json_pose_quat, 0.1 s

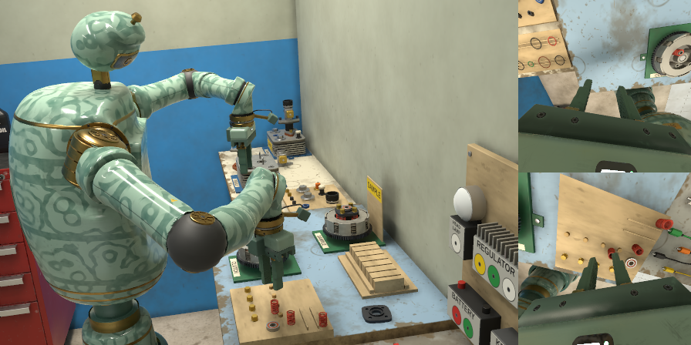R 378 -239 928, 0 0 -100, 51 -86 0, 27. L 388 221 1045, 0 0 -100, -34 -94 0, 45. Base. Camera 242 -1300 1519, 11 94 -31, 99 -14 -7
{"right": {"position": [0.378, -0.239, 0.928], "rotation": [0.000, -0.964, -0.264, -0.002], "gripper": 0.027}, "left": {"position": [0.388, 0.221, 1.045], "rotation": [0.001, -0.985, 0.174, 0.000], "gripper": 0.045}, "base": [0.000, 0.000, 0.000]}

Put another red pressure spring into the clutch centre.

{"right": {"position": [0.378, -0.254, 0.922], "rotation": [-0.003, -0.967, -0.256, -0.005]}}
